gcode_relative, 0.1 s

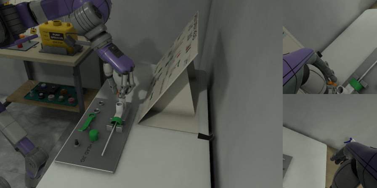R 520 -185 326, 0 0 -100, 100 0 0, 96, tips 15 -12 123, 21 106 124, 4 106 125, -13 107 122. L 600 142 116, 0 0 -100, -100 -6 0, 6, tips 15 -36 125, 24 -56 126, 7 -58 125, -10 -41 57. Camera 950 -343 508, -41 72 -56, 86 51 3

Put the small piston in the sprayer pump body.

T2 G91 G1 X0.2 Y-0.3 Z-5.4 A0.0 B0.0 C0.0 S0.0
